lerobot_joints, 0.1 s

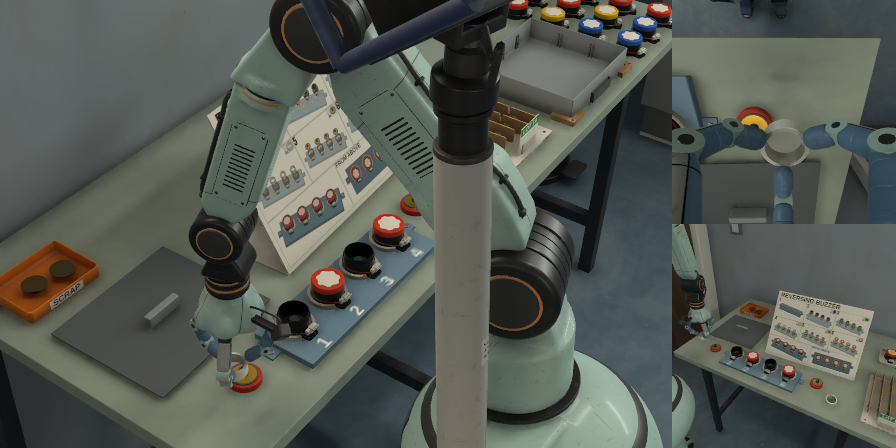R joints -18 29 130 -4 16 -39, 347 115 880, 0 1 -100, 49 87 1, 37, tips 0 -26 133, 23 14 133, -23 13 133. Torso joints 312. Base. Camera -401 899 1996, 46 -63 -62, -81 -59 1
{"j1.pos": -17.6, "j2.pos": 28.9, "j3.pos": 129.6, "j4.pos": -4.4, "j5.pos": 16.5, "j6.pos": -38.8, "grip.pos": 26, "thumb_x.pos": 0.0, "thumb_y.pos": -25.8, "thumb_z.pos": 132.6, "index_x.pos": 23.4, "index_y.pos": 13.5, "index_z.pos": 132.7, "middle_x.pos": -23.3, "middle_y.pos": 13.0, "middle_z.pos": 132.8, "t1.pos": 312.0, "forward.pos": 0.0, "left.pos": 0.0, "turn_left.pos": 0.0}

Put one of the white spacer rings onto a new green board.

{"j1.pos": -10.1, "j2.pos": 27.9, "j3.pos": 130.5, "j4.pos": -2.8, "j5.pos": 16.6, "j6.pos": -47.9, "grip.pos": 16, "thumb_x.pos": 0.0, "thumb_y.pos": -20.3, "thumb_z.pos": 130.0, "index_x.pos": 15.1, "index_y.pos": 9.1, "index_z.pos": 128.4, "middle_x.pos": -14.2, "middle_y.pos": 8.2, "middle_z.pos": 127.7, "t1.pos": 311.9, "forward.pos": 0.0, "left.pos": 0.0, "turn_left.pos": 0.0}
